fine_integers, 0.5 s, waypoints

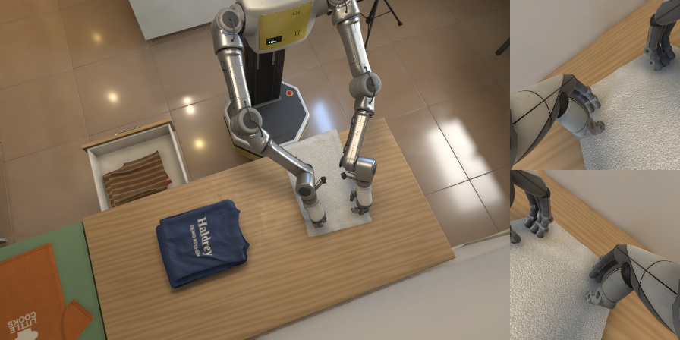R 833 -85 821, -6 9 -99, 99 9 -5, 27, tips 15 29 134, 25 72 135, 6 72 135, -11 73 131. L 843 90 819, -6 -9 -99, -99 9 5, 27, tips 15 -29 134, 25 -72 135, 6 -72 134, -12 -73 131. Base. Camera 1081 -469 2459, -31 11 -94, 33 94 0
83289,-8510,82065,-20479,-22424,-424,2703,1502,2894,13401,2527,7248,13477,608,7186,13463,-1112,7326,13127,84282,8973,81900,20580,-22373,344,2731,1500,-2869,13377,2469,-7234,13524,647,-7206,13441,-1159,-7292,13140,0,0,0

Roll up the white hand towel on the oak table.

84617,-7054,82006,-20505,-22428,-427,2786,1488,2869,13405,2526,7246,13575,708,7384,13561,-1116,7362,13132,84491,10542,81751,20589,-22335,318,2818,1399,-2861,13373,2469,-7241,13495,650,-7342,13600,-1162,-7296,13144,9,-8,2
